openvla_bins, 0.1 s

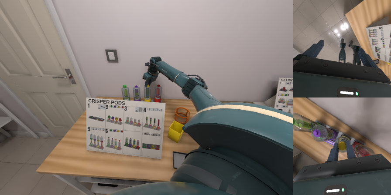R 8 -99 776, -24 60 76, 74 -39 54, 24. L -469 97 184, 0 81 58, 75 -38 53, 110. Base. Head -41 36. Camera 571, 0 -81 -58

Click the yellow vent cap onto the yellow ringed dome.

128 128 128 128 128 128 85 128 128 128 128 128 128 255 128 128 128 128 128
